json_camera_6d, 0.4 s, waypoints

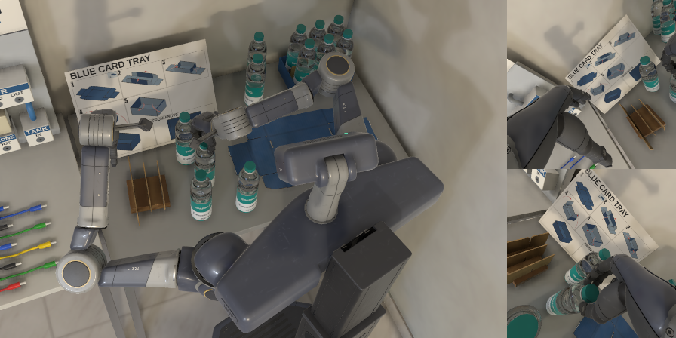R -137 -70 1740, -6 54 84, -60 -69 40, 26, tips 15 20 124, 24 61 126, 6 62 125, -9 40 66, -21 39 60. L -348 -66 1547, -7 54 84, 19 83 -52, 96, tips 15 12 123, 21 -106 124, 4 -106 125, -13 -107 122, -28 -104 102. Base. Camera 1635, 7 -54 -84
{"right": {"position": [-0.137, -0.070, 1.740], "rotation": [-0.798, 0.477, -0.369, -0.599, -0.693, 0.401], "gripper": 0.026, "thumb": [0.015, 0.020, 0.124], "index": [0.024, 0.061, 0.126], "middle": [0.006, 0.062, 0.125], "ring": [-0.009, 0.040, 0.066], "little": [-0.021, 0.039, 0.060]}, "left": {"position": [-0.348, -0.066, 1.547], "rotation": [0.979, -0.127, 0.161, 0.193, 0.832, -0.520], "gripper": 0.096, "thumb": [0.015, 0.012, 0.123], "index": [0.021, -0.106, 0.124], "middle": [0.004, -0.106, 0.125], "ring": [-0.013, -0.107, 0.122], "little": [-0.028, -0.104, 0.102]}, "base": [0.000, 0.000, 0.000]}

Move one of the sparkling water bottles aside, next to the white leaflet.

{"right": {"position": [-0.137, -0.070, 1.740], "rotation": [-0.793, 0.477, -0.379, -0.605, -0.690, 0.397], "gripper": 0.009, "thumb": [0.016, 0.034, 0.122], "index": [0.023, 0.054, 0.124], "middle": [0.006, 0.057, 0.124], "ring": [-0.010, 0.040, 0.063], "little": [-0.021, 0.039, 0.057]}, "left": {"position": [-0.347, -0.066, 1.547], "rotation": [0.979, -0.126, 0.162, 0.193, 0.832, -0.520], "gripper": 0.096, "thumb": [0.015, 0.012, 0.123], "index": [0.021, -0.106, 0.124], "middle": [0.004, -0.106, 0.125], "ring": [-0.013, -0.107, 0.122], "little": [-0.028, -0.104, 0.102]}, "base": [0.000, 0.000, 0.000]}
